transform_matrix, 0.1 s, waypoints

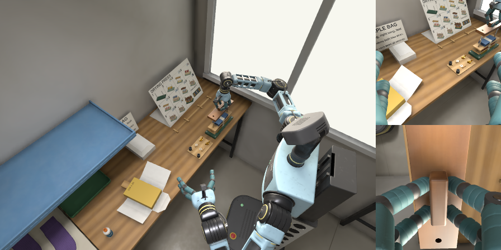R 470 -365 200, 3 0 -100, 97 -24 3, 11, tips 19 -13 130, 19 14 131, -19 14 131, -19 -14 130. L 394 237 404, 58 -75 -32, -79 -61 -1, 112, tips 19 66 131, 19 -66 131, -19 -66 131, -19 66 131. Base. Camera 260 596 1231, 26 -56 -78, -92 -40 -1
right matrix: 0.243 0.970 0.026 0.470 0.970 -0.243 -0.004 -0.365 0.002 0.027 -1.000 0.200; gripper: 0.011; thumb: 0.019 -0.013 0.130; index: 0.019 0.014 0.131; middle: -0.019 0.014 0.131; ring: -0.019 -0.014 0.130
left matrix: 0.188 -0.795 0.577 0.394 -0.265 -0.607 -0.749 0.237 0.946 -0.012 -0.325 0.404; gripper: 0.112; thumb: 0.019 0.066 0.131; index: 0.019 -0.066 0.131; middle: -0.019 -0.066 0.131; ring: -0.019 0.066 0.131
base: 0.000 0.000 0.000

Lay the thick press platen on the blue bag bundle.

right matrix: 0.245 0.969 0.016 0.464 0.969 -0.245 -0.005 -0.370 -0.001 0.017 -1.000 0.188; gripper: 0.000; thumb: 0.019 0.007 0.121; index: 0.019 -0.016 0.113; middle: -0.019 -0.015 0.114; ring: -0.019 0.015 0.114
left matrix: 0.188 -0.794 0.577 0.394 -0.266 -0.607 -0.749 0.238 0.946 -0.013 -0.325 0.404
base: -0.001 -0.001 0.000
